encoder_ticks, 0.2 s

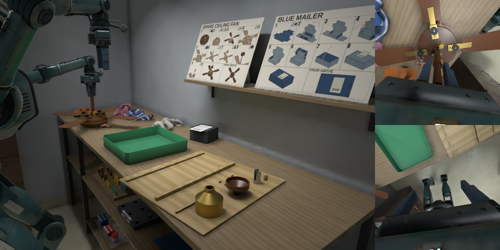R joints 151 20 -121 83 -35 96 -130, 404 -99 423, 0 0 -100, 0 -100 0, 110. L joints 96 70 -80 49 81 -104 96, 438 639 209, 0 0 -100, -88 -47 0, 28. Torso joints 356. Base. Camera 236 -1155 477, 43 86 -26, 90 -44 1
3760,2277,676,2996,1645,3139,570,110,3145,2845,1142,2608,2971,868,3143,28,356,0,0,2048

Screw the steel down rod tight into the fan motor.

3760,2277,676,2995,1645,3139,570,110,3129,2842,1170,2607,2958,863,3479,28,356,0,0,2048
